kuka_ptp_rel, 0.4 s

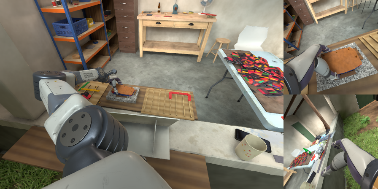R joints -8 33 24 139 -141 57 -92, 495 -314 312, 69 66 -30, 69 -72 -1, 96, tips 15 -12 123, 21 106 124, 4 106 125, -13 107 122, -28 104 102. L joints 113 112 -135 63 119 -29 -2, 280 803 60, 29 -24 -92, -56 -83 4, 84, tips 15 5 124, 24 -96 125, 7 -92 125, -10 -41 61, -22 -40 55. Torso joints 667. Base. Head 62 41. Camera 89 74 648, 35 67 -66, 89 -46 0

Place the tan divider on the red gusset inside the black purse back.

L: PTP_REL {A1 -0.05, A2 0.01, A3 0.04, A4 0.03, A5 0.00, A6 0.01, A7 0.01}
L: GRIP(91.6)
L: SET_thumb({thumb_x -1.3, thumb_y 13.1, thumb_z -2.2})
L: SET_index({index_x 1.1, index_y -10.7, index_z -1.3})
L: SET_middle({middle_x 0.3, middle_y -6.2, middle_z -0.3})
L: SET_ring({ring_x 0.1, ring_y 1.1, ring_z 1.4})
L: SET_little({little_x -0.4, little_y 0.1, little_z 1.6})
